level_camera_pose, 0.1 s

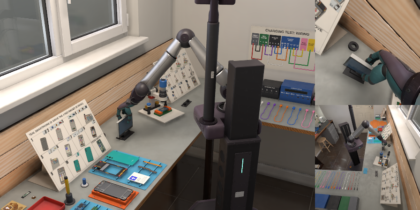R -193 958 1880, 1 100 0, -89 1 46, 26, tips 15 25 124, 24 65 125, 6 67 125, -10 40 66, -21 39 59. Base. Camera 1053, 0 42 91, 100 1 0
R452740720501600500411501546026t500500500i500500500m500500500r500500500l500500500 B500500500

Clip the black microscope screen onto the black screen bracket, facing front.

R452739720501600500411501546018t500505500i500495500m500496500l501500499
